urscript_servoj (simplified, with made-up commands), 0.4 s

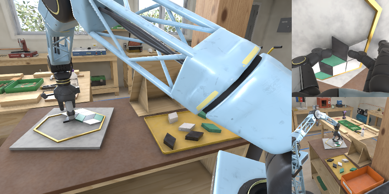R joints 6 59 -21 68 21 56 3, 868 -250 913, 1 -1 -100, 85 -52 1, 41, tips 0 -34 158, 30 110 168, 0 30 161, -30 111 167. Torso joints 544. Base. Camera 197 210 1329, 41 -82 -39, -89 -45 1
servoj([0.1057, 1.0220, -0.3599, 1.1950, 0.3623, 0.9755, 0.0443])
rq_move(187)
set_thumb([0.000, -0.034, 0.158])
set_index([0.030, 0.110, 0.168])
set_middle([0.000, 0.030, 0.161])
set_ring([-0.030, 0.111, 0.167])
set_torso([0.544])
set_base([0.000, 0.000, 0.0000])

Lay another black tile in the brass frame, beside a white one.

servoj([0.1024, 0.9701, -0.3632, 1.2418, 0.3517, 0.9802, 0.0334])
rq_move(178)
set_thumb([0.000, -0.036, 0.158])
set_index([0.030, 0.123, 0.158])
set_middle([0.000, 0.034, 0.161])
set_ring([-0.030, 0.124, 0.158])
